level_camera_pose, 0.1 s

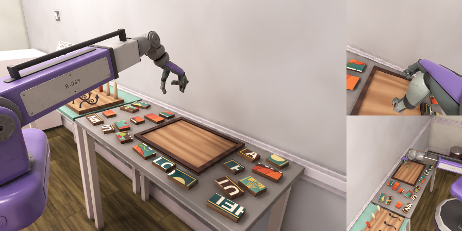R 9 320 1011, 0 100 0, 91 0 41, 64, tips 15 8 122, 24 88 123, 6 87 123, -9 32 79, -19 32 71. Base. Camera 1258, 1 40 92, 100 -2 0
R502580503500600500591500541064t500500500i500500500m500500500r500500500l500500500 B500500500

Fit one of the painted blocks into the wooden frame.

R513587489500600500591500542062t500499500i500497500m500498500r500500499
